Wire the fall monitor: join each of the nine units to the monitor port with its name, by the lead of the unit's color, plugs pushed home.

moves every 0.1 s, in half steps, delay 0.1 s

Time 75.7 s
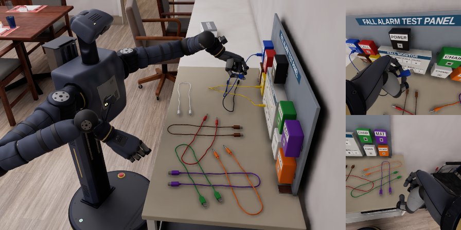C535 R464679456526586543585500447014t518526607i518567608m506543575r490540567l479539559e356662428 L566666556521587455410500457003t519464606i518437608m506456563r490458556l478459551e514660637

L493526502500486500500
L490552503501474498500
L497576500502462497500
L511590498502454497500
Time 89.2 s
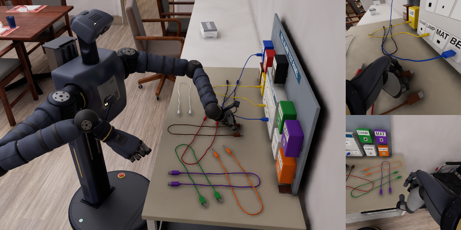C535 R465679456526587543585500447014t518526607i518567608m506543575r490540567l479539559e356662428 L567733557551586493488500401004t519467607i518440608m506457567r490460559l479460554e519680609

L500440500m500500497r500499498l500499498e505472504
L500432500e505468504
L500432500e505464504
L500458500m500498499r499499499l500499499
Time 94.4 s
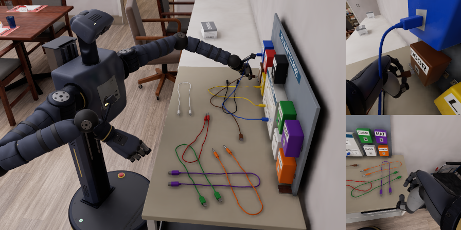C535 R465679456526587543585500447014t518526607i518567608m506543575r490540567l479539559e356662428 L608724663550587496480507402004t518466606i519439609m506455562r490456555l477457550e503660656

L510498497499500502500
L508500499
L508500499
L507500500
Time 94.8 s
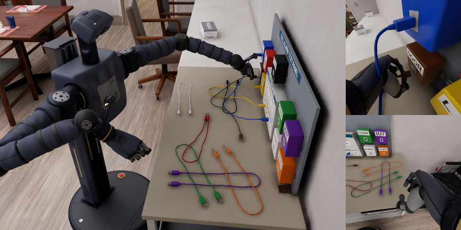C535 R465679456526587543585500447014t518526607i518567608m506543575r490540567l479539559e356662428 L610724662549587495479506402004t518466606i519439609m506455562r490456555l477457550e505660653

L506498499t503481488i503520487m500500501r500500501l501501501
L507500498t504478486i504523484
L510500497t505475483i505526481
Lt506472480i506528478
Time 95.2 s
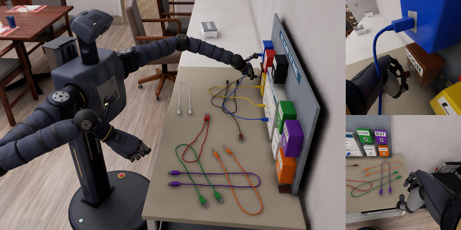C535 R464679456526587543585500447014t518526607i518567608m506543575r490540567l479539559e356662428 L611724662549587495480506402004t516466606i518439609m506455563r490457556l478458551e506661652

Lt507469476i508530474
Lt507468474i508532471
Lt507469475i509533470
Lt507470476
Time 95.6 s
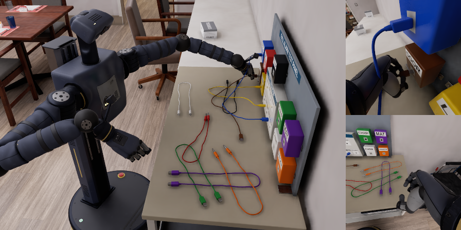C535 R465679456526587543585500447014t518526607i518567608m506543575r490540567l479539559e356662428 L611724663549587495480506402002t517463605i517437609m506455563r490456556l478458551e506661652

Lt507471477
hold
hold
L501498498
L496498499
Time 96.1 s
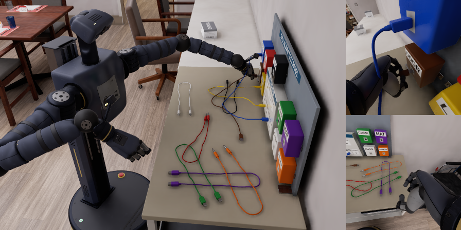C535 R464679456526587543585500447014t518526607i518567608m506543575r490540567l479539559e356662428 L611724662549587495480506402002t517462605i517435609m506455563r490456556l478458551e506661652

L489500502
L485500504t506474479i509535472
L482500504t505477483i508532478m500500499r500500499l500499499
L485500504t504480486i507529482m500499497r500499498l500499498
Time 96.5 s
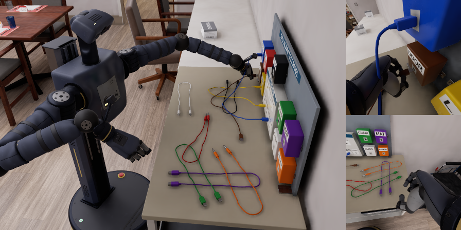C535 R465679456526587543585500447014t518526607i518567608m506543575r490540567l479539559e356662428 L609724663549587495479506402002t519462605i518436608m506455563r490456556l478458551e505661654

L489500502t503484489i506525486
Lt501487492i504521490m500500499
L497500500i504519490m500501501l501500500
Lt500484491m500501502r500500501l501501501
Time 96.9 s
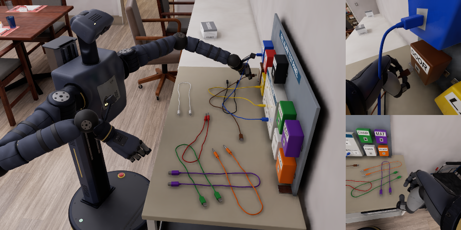C535 R465679456526587543585500447014t518526607i518567608m506543575r490540567l479539559e356662428 L607724663549587495479506402004t521466606i518440608m506454560r490456554l477457549e503660656

hold
hold
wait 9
L504502501496502505500
L507504500493504510500
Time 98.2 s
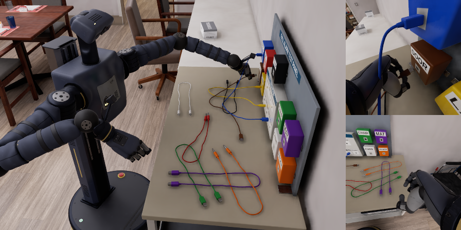C535 R465679456526587543585500447014t518526607i518567608m506543575r490540567l479539559e356662428 L607724663548587495479506402003t521466606i518440608m506455562r490456555l478458550e503660657

L509504502490504513500
L509504502490504510500
L511502498494504505500
L511500498
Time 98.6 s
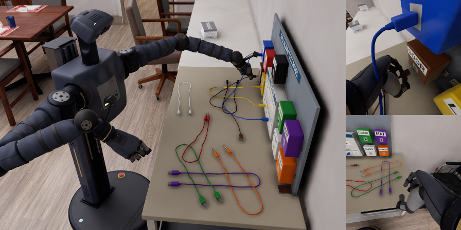C535 R465679456526587543585500447014t518526607i518567608m506543575r490540567l479539559e356662428 L609725663541590487476497403003t521466606i518440608m506455562r490456555l478458550e505661654

L508500499
L506498499
L506498499
hold
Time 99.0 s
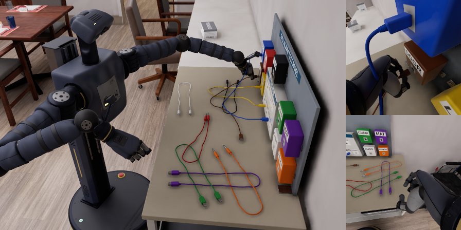C535 R465679456526587543585500447014t518526607i518567608m506543575r490540567l479539559e356662428 L611725663541590487475497403003t521466606i518440608m506455562r490456555l478458550e506661652

L503498500
L502496501t500483490i504517491m500500501r500501500l500500501
L503496500
L503494500t500480487i504520487
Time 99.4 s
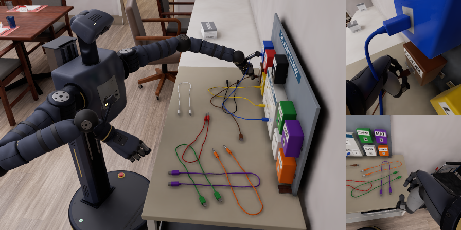C535 R465679456526587543585500447014t518526607i518567608m506543575r490540567l479539559e356662428 L611725663541590487475497403003t520466606i518440608m506455562r490457556l478458551e507661651

Lt501477484i505523484
L504494498t502474481i506526481
Lt503471478i507528477
Lt504469475i508530474
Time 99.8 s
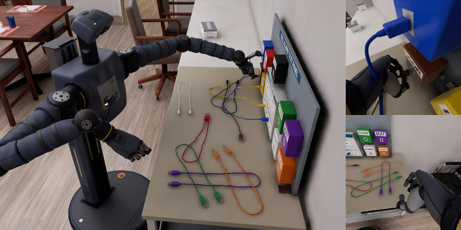C535 R465679456526587543585500447014t518526607i518567608m506543575r490540567l479539559e356662428 L611724663541590487476497403003t519465606i518440609m506455563r490457556l478458551e507661651

Lt504468474i508531473
hold
Lt505470474i509533472
hold
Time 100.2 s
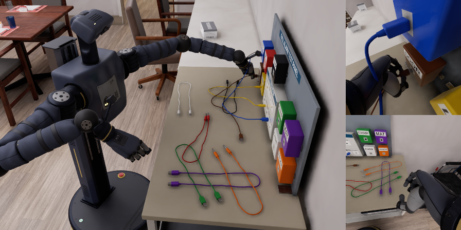C535 R465679456526587543585500447014t518526607i518567608m506543575r490540567l479539559e356662428 L611724663541590487476497403002t518463606i518437608m506455563r490457556l478458551e507661651

L504496498
L507498498
L510498497
L512496497
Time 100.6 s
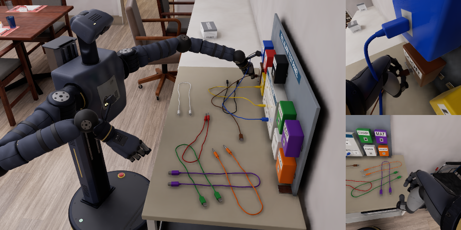C535 R464679456526587543585500447014t518526607i518567608m506543575r490540567l479539559e356662428 L612724663541590487476497403002t518462605i518437608m506455563r490457556l478458551e507662650

L514496495t506472476
L511496496
L505496496t505477483i506529481
Lt502491495i502512495
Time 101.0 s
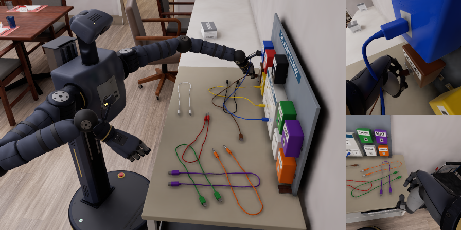C535 R464679456526587543585500447014t518526607i518567608m506543575r490540567l479539559e356662428 L612724663541590487476497403001t517462605i518437608m506455563r490457556l478458551e508662649

Lt500501500i500499500
Lt500502500i500498500
Li500497500
L501502498
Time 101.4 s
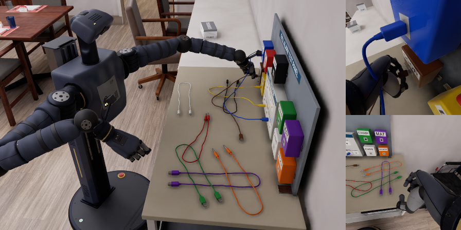C535 R464679456526587543585500447014t518526607i518567608m506543575r490540567l479539559e356662428 L613724662541590487475497403005t517465605i517435609m506455563r490457556l478458551e508662649

L497502500500498500500
L486500502498492496500e492490511
L475498506496486492500
R500500500 L471496506496484489500t500503500i500503499m500501505r500501502l500500502
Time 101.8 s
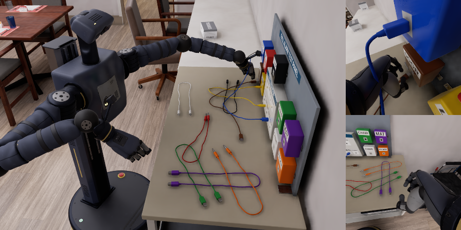C535 R465679456526587543585500447014t518526607i518567608m506543575r490540567l479539559e356662428 L611724662544589488479497402006t517465605i517433609m506455563r490457556l478458551e507661650

L475498504496486492500t500504501m500501506r500502506l501502505
L487500500498492496500t501504501m500500506r500501505l501501503
Lm500500506r500501503l501502505
Lm500501505r500502504l501501504
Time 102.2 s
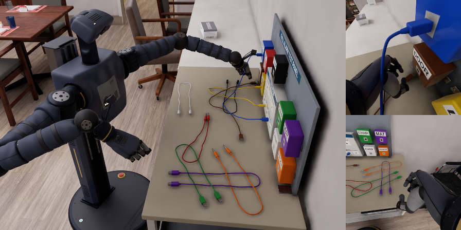C535 R465679456526587543585500447014t518526607i518567608m506543575r490540567l479539559e356662428 L607723663549587490487496401008t517469606i518436608m506456569r490459561l478460555e503660655

Lt500496500i500504500m500501504r500501505l501501504
Lt500495500i501505500
Li501505500l500500501
Li501505500
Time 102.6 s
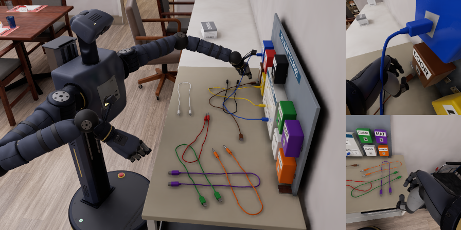C535 R465679456526587543585500447014t518526607i518567608m506543575r490540567l479539559e356662428 L607723663549587490487496401002t518465606i518440608m507457574r490460566l479461559e503660655

Li500505500
Lt500499500i500505500
Lt500498500i501505500
Lt500497500
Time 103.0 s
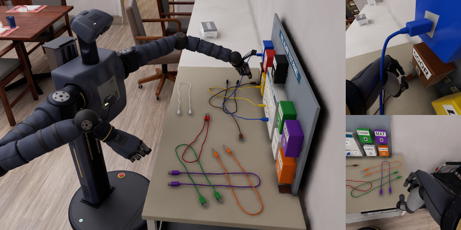C535 R465679456526587543585500447014t518526607i518567608m506543575r490540567l479539559e356662428 L607723663549587490487496401000t518464606i519446608m507457574r490460566l479461560e503660655

Lt500497500
L504500498t500496500
L510500497t500496500
L512500497t500497498i500504498
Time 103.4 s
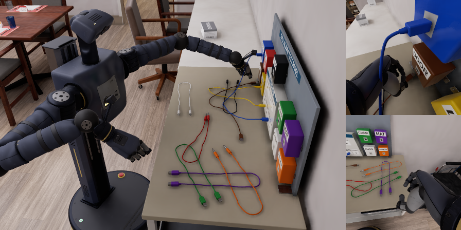C535 R465679456526587543585500447014t518526607i518567608m506543575r490540567l479539559e356662428 L608723663549587490487496401000t518460607i520448608m506457574r490460566l479461560e504660655

L511502498t501493496i501508495m500500497r500500497l501500497
L510502500t500499498i500504498
L510500500m500500497r500500497
L508500499m500500497r500500497l500500498
